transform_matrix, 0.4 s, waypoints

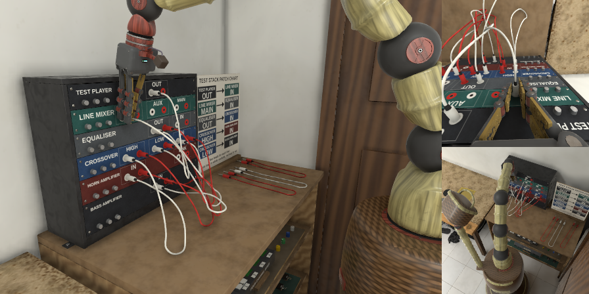R 783 -12 332, 28 -11 -95, 35 94 0, 17. Base. Camera 396 724 461, 18 -95 -27, -98 -18 0
matrix: -0.894 0.350 0.280 0.783 0.332 0.937 -0.109 -0.012 -0.300 -0.005 -0.954 0.332; gripper: 0.017
base: 0.000 0.000 0.000

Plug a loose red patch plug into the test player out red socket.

matrix: -0.891 0.355 0.283 0.748 0.336 0.935 -0.114 -0.009 -0.305 -0.007 -0.952 0.363; gripper: 0.025
